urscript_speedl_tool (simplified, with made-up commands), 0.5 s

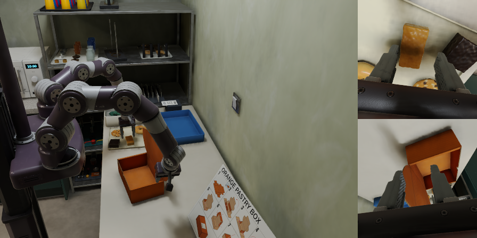R -53 801 936, -21 87 46, -96 -8 -27, 44. L -303 944 1505, -1 100 0, -94 -1 -34, 61. Base. Camera 1803, 1 48 88, 100 -2 0

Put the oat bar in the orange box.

right: speedl(in_tool([0.000, 0.000, 0.000, 0.00, 0.00, 0.00]), a=5)
right: rq_move(137)
left: speedl(in_tool([-0.005, -0.017, 0.029, -0.01, 0.01, 0.03]), a=5)
left: rq_move(99)
set_base([0.000, 0.000, 0.000])
